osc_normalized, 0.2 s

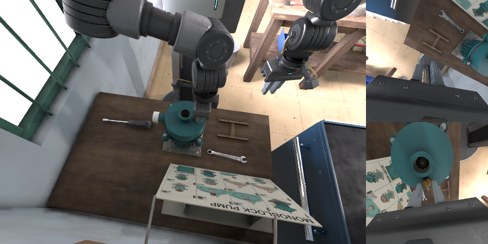R 475 27 221, 0 0 -100, -99 13 0, 26. L 407 258 281, 0 0 -100, 12 -99 0, 18. Base. Camera 770 -37 758, -45 1 -89, -1 100 1

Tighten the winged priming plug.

[-0.040, -0.065, 0.129, 0.001, 0.001, 0.073, 0.43, 0.000, 0.000, 0.000, 0.000, 0.000, 0.000, 0.67, 0.000, 0.000, 0.000]
